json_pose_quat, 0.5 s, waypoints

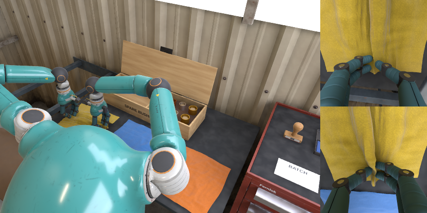R 393 199 16, 1 0 -100, 99 -12 1, 5, tips 0 -11 144, 12 11 145, -12 10 145. L 403 387 16, 1 0 -100, -99 10 -1, 5, tips 0 11 144, 12 -10 145, -12 -12 145. Base. Camera -280 -339 789, 74 27 -62, 36 -93 2
{"right": {"position": [0.393, 0.199, 0.016], "rotation": [0.003, 0.747, 0.665, 0.003], "gripper": 0.005, "thumb": [0.000, -0.011, 0.144], "index": [0.012, 0.011, 0.145], "middle": [-0.012, 0.010, 0.145]}, "left": {"position": [0.403, 0.387, 0.016], "rotation": [0.005, -0.670, 0.742, -0.002], "gripper": 0.005, "thumb": [0.000, 0.011, 0.144], "index": [0.012, -0.010, 0.145], "middle": [-0.012, -0.012, 0.145]}, "base": [0.000, 0.000, 0.000]}

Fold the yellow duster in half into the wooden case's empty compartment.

{"right": {"position": [0.393, 0.199, 0.028], "rotation": [0.004, 0.747, 0.665, 0.001], "gripper": 0.009, "thumb": [0.000, -0.013, 0.145], "index": [0.012, 0.013, 0.146], "middle": [-0.012, 0.012, 0.146]}, "left": {"position": [0.403, 0.387, 0.028], "rotation": [0.004, -0.671, 0.742, -0.002], "gripper": 0.010, "thumb": [0.000, 0.015, 0.145], "index": [0.012, -0.012, 0.146], "middle": [-0.012, -0.013, 0.146]}}
